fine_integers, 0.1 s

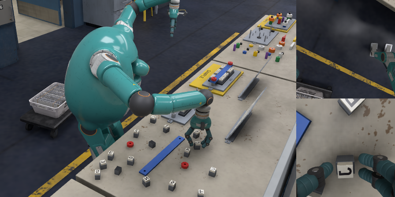R 470 -319 29, -1 -1 -100, 98 19 -1, 35, tips 0 -26 146, 12 26 147, -12 26 147. L 276 517 248, 1 0 -100, 3 -100 0, 126, tips 0 75 145, 12 -74 147, -12 -74 147. Base. Camera 375 -1540 954, -10 86 -51, 99 14 4
46958,-31852,2923,20004,24179,-198,3487,0,-2626,14578,1152,2588,14669,-1152,2554,14711,27592,51659,24816,-31412,-413,-91,12610,0,7514,14545,1152,-7409,14653,-1151,-7409,14653,0,0,0

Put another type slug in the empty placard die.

46956,-31830,2905,19999,24183,-198,3208,0,-2331,14576,1151,2344,14666,-1151,2261,14709,27599,51675,24787,-31415,-414,-92,12610,0,7515,14544,1152,-7409,14653,-1151,-7409,14653,-2,-11,0
